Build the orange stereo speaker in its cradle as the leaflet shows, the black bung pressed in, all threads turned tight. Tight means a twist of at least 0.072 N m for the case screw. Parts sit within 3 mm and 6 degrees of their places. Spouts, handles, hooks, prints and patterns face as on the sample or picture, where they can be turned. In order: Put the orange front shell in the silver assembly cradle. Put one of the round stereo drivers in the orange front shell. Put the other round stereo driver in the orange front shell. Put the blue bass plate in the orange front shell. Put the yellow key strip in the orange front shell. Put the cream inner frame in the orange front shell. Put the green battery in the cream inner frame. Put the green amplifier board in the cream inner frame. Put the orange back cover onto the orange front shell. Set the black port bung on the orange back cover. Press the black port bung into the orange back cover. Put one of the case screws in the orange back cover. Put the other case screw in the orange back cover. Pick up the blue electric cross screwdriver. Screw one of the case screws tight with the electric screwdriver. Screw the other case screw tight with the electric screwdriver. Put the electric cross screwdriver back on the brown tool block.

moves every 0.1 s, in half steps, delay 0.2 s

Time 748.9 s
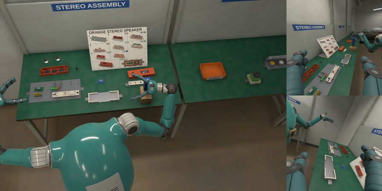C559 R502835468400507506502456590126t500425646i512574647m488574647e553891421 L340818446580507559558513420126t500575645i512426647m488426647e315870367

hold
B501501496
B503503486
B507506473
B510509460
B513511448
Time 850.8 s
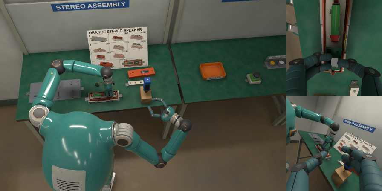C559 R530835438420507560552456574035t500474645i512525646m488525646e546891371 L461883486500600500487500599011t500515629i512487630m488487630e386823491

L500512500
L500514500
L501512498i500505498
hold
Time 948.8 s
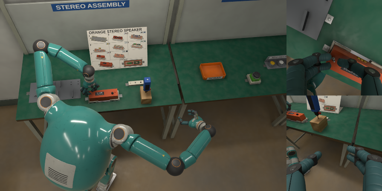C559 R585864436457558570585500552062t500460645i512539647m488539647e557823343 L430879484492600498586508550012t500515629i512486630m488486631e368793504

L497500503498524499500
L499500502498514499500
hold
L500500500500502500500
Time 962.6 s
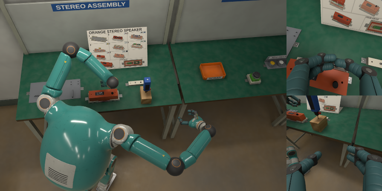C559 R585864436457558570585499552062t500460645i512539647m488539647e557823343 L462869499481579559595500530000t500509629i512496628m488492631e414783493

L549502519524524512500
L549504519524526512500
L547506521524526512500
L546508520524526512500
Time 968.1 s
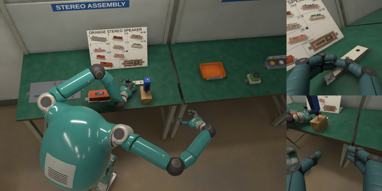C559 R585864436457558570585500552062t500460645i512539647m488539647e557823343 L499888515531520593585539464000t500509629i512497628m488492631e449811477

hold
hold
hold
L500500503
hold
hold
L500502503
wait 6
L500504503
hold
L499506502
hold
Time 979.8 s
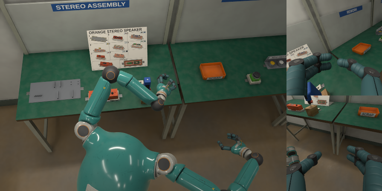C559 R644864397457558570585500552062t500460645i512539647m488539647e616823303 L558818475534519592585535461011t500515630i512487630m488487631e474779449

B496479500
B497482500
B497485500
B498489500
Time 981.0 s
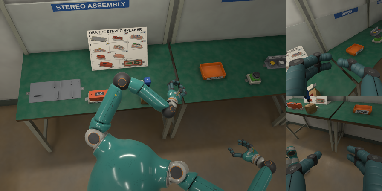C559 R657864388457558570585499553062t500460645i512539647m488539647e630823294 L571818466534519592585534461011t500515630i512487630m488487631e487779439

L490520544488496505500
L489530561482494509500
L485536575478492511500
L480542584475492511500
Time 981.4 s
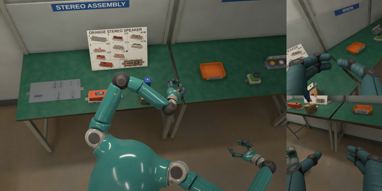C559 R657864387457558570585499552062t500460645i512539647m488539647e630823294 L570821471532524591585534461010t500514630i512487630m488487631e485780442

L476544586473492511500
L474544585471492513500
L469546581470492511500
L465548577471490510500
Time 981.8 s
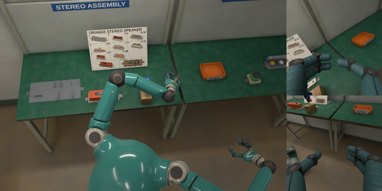C559 R657864387457558570585500552062t500460645i512539647m488539647e630823294 L565830489524543587585534460010t500514630i512487630m488487631e480786449

L459548572471490510500e485526519
L454548566468490510500e483526517
L446550556468490510500e482528519
L439552548468490510500
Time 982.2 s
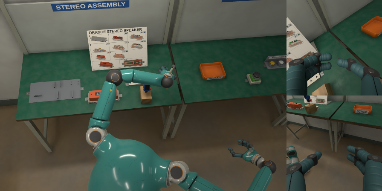C559 R657864388457558570585499552062t500460645i512539647m488539647e630823294 L557841506513563576585532459010t500514629i512487630m488487631e476793454

L433552538467490509500
L427550528468490507500
L422548519468490507500
L420548509468490507500
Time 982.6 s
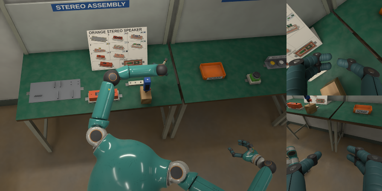C559 R657864387457558570585500552062t500460645i512539647m488539647e630823294 L543853516503581558586527458010t500514629i512487630m488487631e471799458

L415548503469490506500
L412546497469492506500
L411542492469492506500
L411540489471490504500
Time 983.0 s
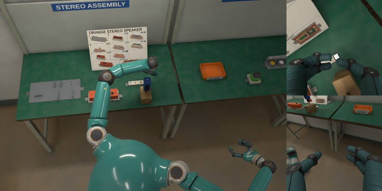C559 R657864387457558570585500552062t500460645i512539647m488539647e630823294 L525864518495593537588521459010t500514629i512487630m488487631e462805461

L416542485473492504500
L425546485476492504500e457514501
L443546487482494503500
L462546492487496500500
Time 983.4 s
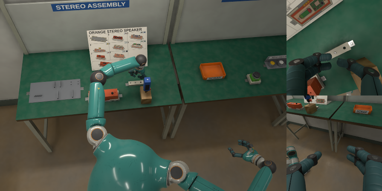C559 R657864387457557570585500552062t500460645i512539647m488539647e630823294 L506874515491598515590515460010t500514629i512487630m488487631e450809462

L480542496493498499500
L494534498
L501522498
L500514500
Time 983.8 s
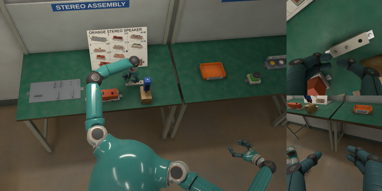C559 R657864387457558570585500552062t500460645i512539647m488539647e630823294 L496884512490599505592511462010t500514629i512487630m488487631e445813463

hold
L502502501
hold
hold
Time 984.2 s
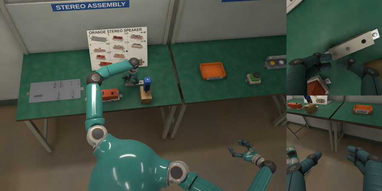C559 R657864387457558570585500552062t500460645i512539647m488539647e630823294 L496888512490599505592511462010t500514629i512487630m488487631e445815463

L498502499
L498504499
L497510500
L497516500
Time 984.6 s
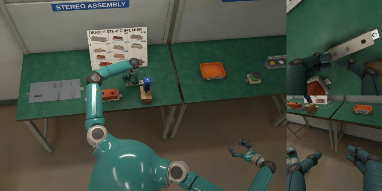C559 R657864387457558570585500552062t500460645i512539647m488539647e630823294 L496888512490599505592511462010t500514629i512487630m488487631e445815463

L498518499
L500518500
L500514500
L500510500
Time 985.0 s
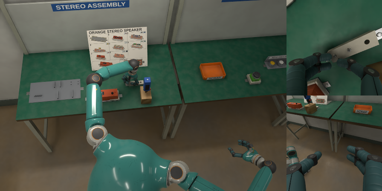C559 R657864387457558570585500552062t500460645i512539647m488539647e630823294 L496891512490599505592511462010t500514629i512487630m488487631e445816463

hold
hold
Lt500497501i500504500m500504500
Lt500496501i500505500m500505500
Li500505500m500505500
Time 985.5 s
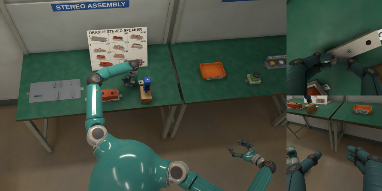C559 R657864387457558570585500552062t500460645i512539647m488539647e630823294 L496893512490599505592511462009t500513629i512487630m488487631e445817464

Lt500497501i500505500m500505500
Lt500502500i500500499m500505500
L499504502t500500499i500502498m500500499
Lt500498498i500503498m500500499
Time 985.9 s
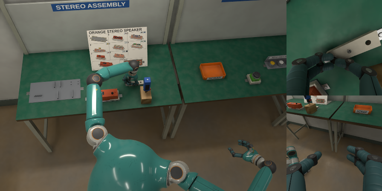C559 R657864387457558570585500552062t500460645i512539647m488539647e630823294 L496892512490599505592511462001t500510630i512490631m488493631e445817464

hold
Lm500501499
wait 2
L500498500
L500494500
L499490502
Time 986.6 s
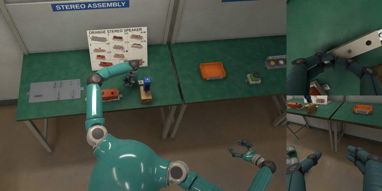C559 R657864387457558570585500552062t500460645i512539647m488539647e630823294 L496893512490599505592511462001t500510629i512491630m488494629e445817464

L500486500t500499500m500499501
L500482500
L500484500t500499500i500501500
L500488500
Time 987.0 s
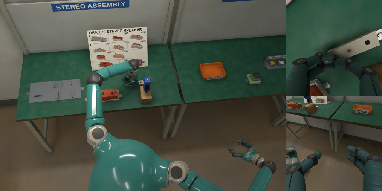C559 R657864387457558570585500552062t500460645i512539647m488539647e630823294 L496891512490599505592511462000t500509628i512492630m488494629e445816463

L500492500i500501500m500501500
Lt500499500
L500498500i500501500
Lt500498499i500502499m500502499
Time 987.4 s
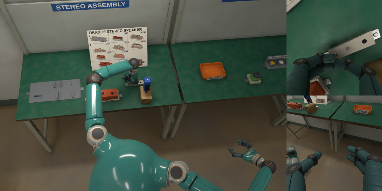C559 R657864387457558570585500552062t500460645i512539647m488539647e630823294 L496888512490599505592511462000t500508628i512493630m488494630e445815463

hold
Li500501500
Lt500501500i500499500m500499500
Lt500505501i500495501m500494501
Lt500507501i500492501m500492501
Lt500506501m500493501
Lt500503501i500496501
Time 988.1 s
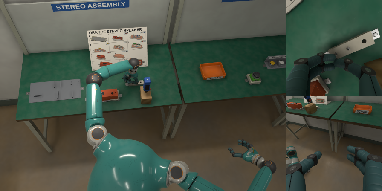C559 R657864387457558570585500552062t500460645i512539647m488539647e630823294 L496888512490599505592511462000t500508628i512494629m488494630e445815463

hold
hold
L500504500
L500508500
L502514501
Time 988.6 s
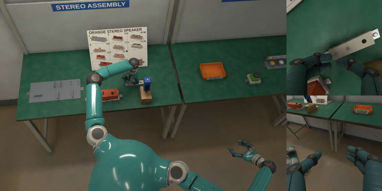C559 R657864387457558570585500552062t500460645i512539647m488539647e630823294 L496888512490599505592511462010t500514629i512487631m488487631e445815463

L503516500
L501514498
L500510500
L499508502
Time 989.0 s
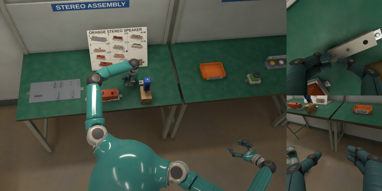C559 R657864387457558570585500552062t500460645i512539647m488539647e630823294 L497890512490599505592511462010t500514630i512487631m488487631e445816463

L500506500
hold
hold
hold
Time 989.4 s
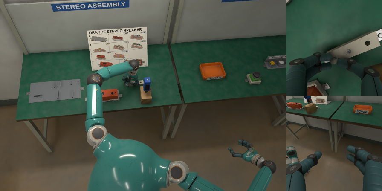C559 R657864387457558570585500552062t500460645i512539647m488539647e630823294 L496892512490599505592511462010t500514630i512487631m488487631e446817464

L500502500500498500500
hold
L499504502
hold
hold
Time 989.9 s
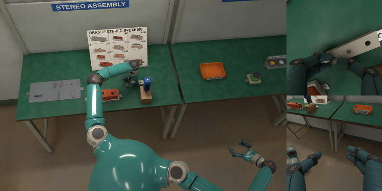C559 R657864387457558570585500552062t500460645i512539647m488539647e630823294 L497892512490599505592511462009t500514629i512487631m488487631e446817464

Lt500495501i500504500m500504500
Li500505500m500505500
Lt500495501i500505500m500505500
Lt500501500i500502500m500505500
Lt500501500m500501500
Lt500499498i500503498m500501499
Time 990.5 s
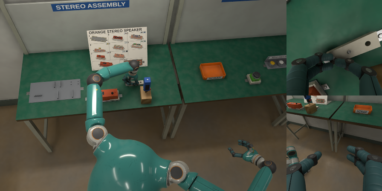C559 R657864387457558570585500552062t500460645i512539647m488539647e630823294 L497892512490599505592511462002t500510630i512490631m488491631e446817464

Lt500497498i500503498
hold
Lm500501499
Lt500497499
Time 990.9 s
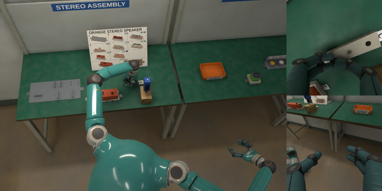C559 R657864387457558570585500552062t500460645i512539647m488539647e630823294 L496893512490599505592511462001t500510629i512491631m488493630e446817464

hold
hold
hold
L500500500
L500496500
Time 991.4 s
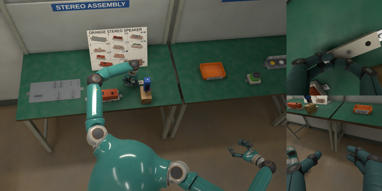C559 R657864387457558570585500552062t500460645i512539647m488539647e630823294 L497893512490599505592511462001t500510629i512490631m488494629e446817464

L500492500
L500488500
L500486500
L500484500
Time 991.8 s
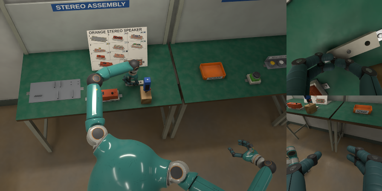C559 R657864388457558570585500552062t500460645i512539647m488539647e630823294 L497892512490599505592511462001t500510629i512490631m488494629e446817464

L500484500
L500488500
L500492500
hold
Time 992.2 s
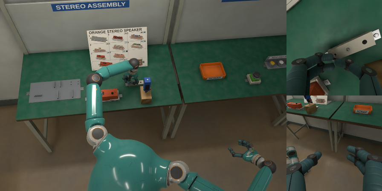C559 R657864387457558570585500552062t500460645i512539647m488539647e630823294 L496888512490599505592511463000t500510629i512490631m488494629e445816463

hold
hold
L500494500
L498486499
L489472494
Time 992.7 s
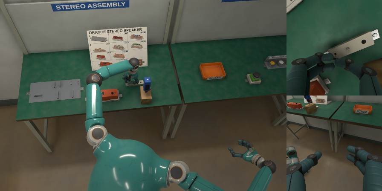C559 R657864387457558570585500552062t500460645i512539647m488539647e630823294 L496888512490599505592511462000t500510629i512490631m488494629e445815463

L476460488e472472490
L455454479
L438458472
L423470465499500502500
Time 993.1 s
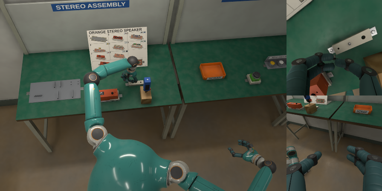C559 R657864387457558570585500552062t500460645i512539647m488539647e630823294 L493881510490599505592511462000t500510629i512490631m488494629e442812462

L414482460
L409492456
L408498458
L408500458
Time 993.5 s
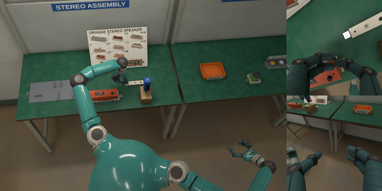C559 R657864387457557570585500553062t500460645i512539647m488539647e630823294 L475875502489599505592512463000t500510629i512490631m488494629e425807456

L406498456
L406496456
L409494456
L411492457
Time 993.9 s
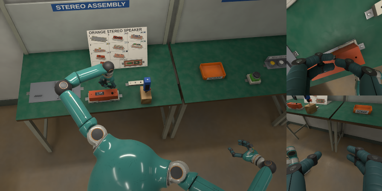C559 R657864387457557570585500553062t500460645i512539647m488539647e630823294 L455874492489599505592512463000t500510629i512490631m488494629e406808444

L415492461
L430500468
L449510476
L470520486
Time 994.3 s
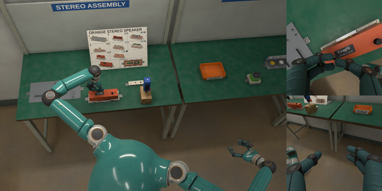C559 R657864387457557570585499553062t500460645i512539647m488539647e630823294 L436873483489599505592512463000t500510629i512490631m488494629e391809429

L487524494
L497520497
L500514500
hold
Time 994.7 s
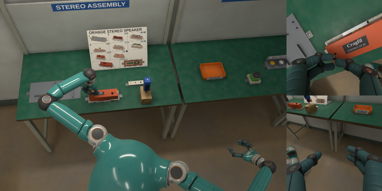C559 R657864387457558570585500552062t500460645i512539647m488539647e630823294 L430877480489599504592512462000t500510629i512490631m488494629e387810422

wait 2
L502500501
L502502501
L500506500
L500506500
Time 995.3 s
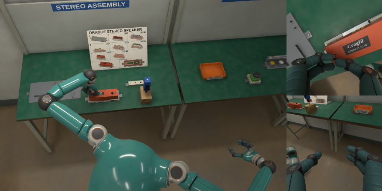C559 R657864387457558570585500552062t500460645i512539647m488539647e630823294 L430878480489599504592512462000t500510629i512490631m488494629e387810423

L500506500
hold
L500502500
hold
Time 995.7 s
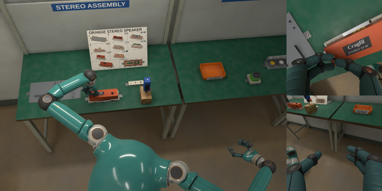C559 R657864387457558570585500552062t500460645i512539647m488539647e630823294 L430880480489599504592512463000t500510629i512490631m488494629e387810423

hold
hold
L501502498
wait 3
L498500499
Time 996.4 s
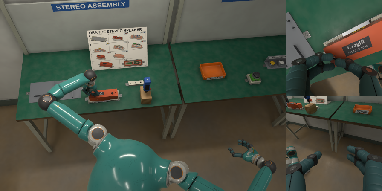C559 R657864387457558570585500552062t500460645i512539647m488539647e630823294 L431880480489599504592512463000t500510629i512490631m488494629e387810423

L497500500
hold
L500502500
hold
L500502500
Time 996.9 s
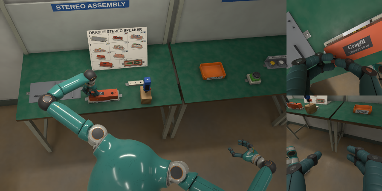C559 R657864387457558570585500552062t500460645i512539647m488539647e630823294 L430880480489599504592512462000t500510629i512490631m488494629e387810423

hold
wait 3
L500502500
hold
L500502500
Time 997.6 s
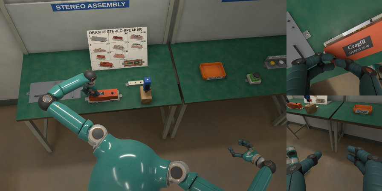C559 R657864387457558570585500552062t500460645i512539647m488539647e630823294 L430881480489599504592512462000t500510629i512490631m488494629e387810423

L500502500
L500502500
hold
hold
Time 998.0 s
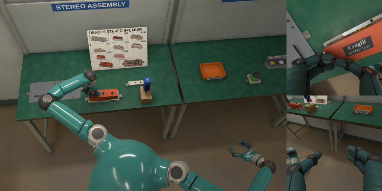C559 R657864387457558570585500552062t500460645i512539647m488539647e630823294 L430881480489599504592512462000t500510629i512490631m488494629e387810423

L500502500
hold
hold
L502502501
hold
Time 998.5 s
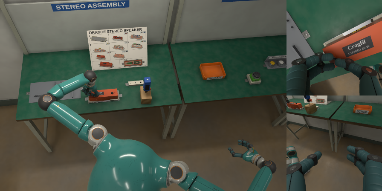C559 R657864387457558570585500552062t500460645i512539647m488539647e630823294 L430881480489599504592512462000t500510629i512490631m488494629e387810423

L500500500
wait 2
Lt500499499i500502499
Lt500500499i500501500
Lt500502500i500498500m500498500
Lt500503500i500497500m500497500
Lt500504500i500496500m500495500
Li500498500m500495501
hold
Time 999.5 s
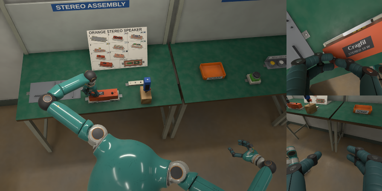C559 R657864387457558570585500552062t500460645i512539647m488539647e630823294 L430882480489599504592512462003t500511629i512489631m488493629e387810423

hold
hold
Lm500499501
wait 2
L500494500
L502488501
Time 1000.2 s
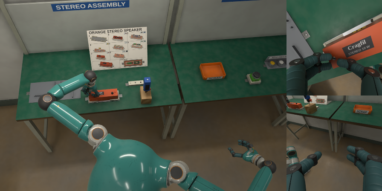C559 R657864387457558570585500552062t500460645i512539647m488539647e630823294 L430882480489599504592512462010t500514629i512487631m488488631e387810423

L507482504500496500500
L516478506500492500500
L530482511500484500500
L542488519500474500500
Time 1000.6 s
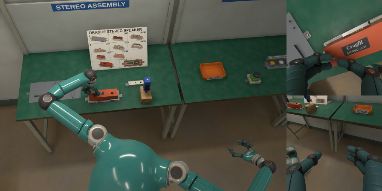C559 R657864387457558570585500552062t500460645i512539647m488539647e630823294 L432879480489599504593512464010t500514629i512487631m488487631e387810423

L553494523500468500500
L559498526500466500500
L561500527500464500500e549488551
L561500527500464500500
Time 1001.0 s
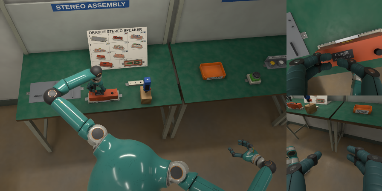C559 R657864387457558570585500552062t500460645i512539647m488539647e630823294 L441876485489599502598512484010t500514629i512487631m488487631e393809431

L561498527500464500500
L562502525500464500500
L562500525501466498500
L561500527501466498500
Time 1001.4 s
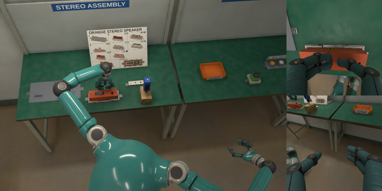C559 R657864387457558570585499552062t500460645i512539647m488539647e630823294 L455876491488599499599512511010t500514629i512487631m488487631e404807442

L561500527500464500500
L561502527500464500500
L561502527500464500500
L562500525500464500500
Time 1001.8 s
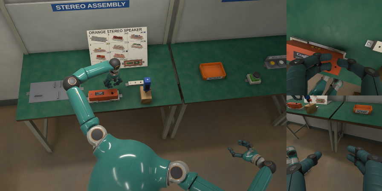C559 R657864387457558570585500552062t500460645i512539647m488539647e630823294 L468876497489599496592511537010t500514629i512487631m488487631e416807451

L562498525501464498500
L561500527503464500500
L559500526502466501500
L559502526500466500500
